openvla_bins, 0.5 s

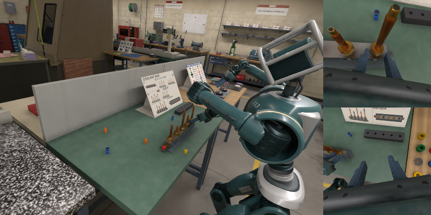R 404 -166 1234, -68 60 43, 22 -40 89, 50. L 214 84 1123, -58 39 71, 69 -23 69, 35. Base. Camera 586, 10 -90 -42

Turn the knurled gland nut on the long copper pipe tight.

128 128 128 128 128 128 116 107 126 127 128 128 128 82 128 128 128
